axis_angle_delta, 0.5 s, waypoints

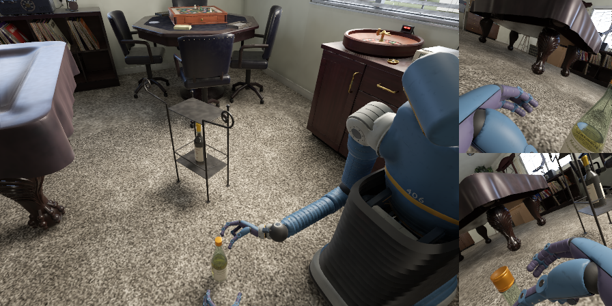R 627 -365 264, 95 6 -31, 10 -99 10, 55, tips 15 6 144, 23 77 142, 7 77 143, -9 32 70. L 718 -192 167, -31 -86 -41, -92 39 -11, 116, tips 15 24 140, 23 -107 142, 6 -107 142, -10 -108 137. Camera 906 259 1270, -34 -73 -60, -91 42 0

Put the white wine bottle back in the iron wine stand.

right position: 0.0 0.0 0.0; gripper: 8.4; thumb: 0.0 -2.0 -0.1; index: 0.0 2.2 0.2; middle: -0.1 1.6 0.1; ring: -0.1 0.7 3.2
left position: 0.0 0.0 0.0; gripper: 11.6; thumb: 0.0 0.1 0.0; index: 0.0 0.0 0.0; middle: 0.0 -0.1 0.0; ring: 0.0 -0.1 0.0
